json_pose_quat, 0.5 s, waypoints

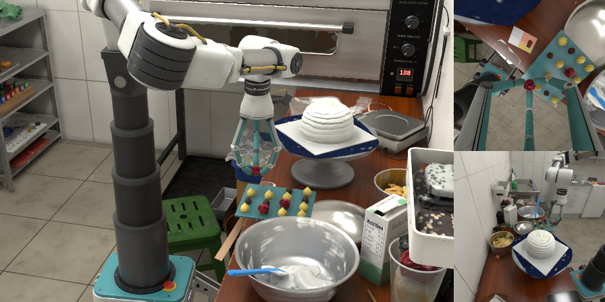R 370 -208 925, 0 0 -100, 6 -100 0, 22, tips 0 -17 199, 16 9 199, -14 8 199. Base. Camera 475 -1476 1628, -12 88 -46, 99 13 -1
{"arm": {"position": [0.370, -0.208, 0.925], "rotation": [0.001, -1.000, -0.030, 0.001], "gripper": 0.022, "thumb": [0.000, -0.017, 0.199], "index": [0.016, 0.009, 0.199], "middle": [-0.014, 0.008, 0.199]}, "base": [0.000, 0.000, 0.000]}

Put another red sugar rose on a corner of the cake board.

{"arm": {"position": [0.367, -0.211, 0.886], "rotation": [0.001, -1.000, -0.030, 0.000], "gripper": 0.007, "thumb": [0.000, -0.013, 0.199], "index": [0.011, 0.006, 0.198], "middle": [-0.010, 0.006, 0.198]}}
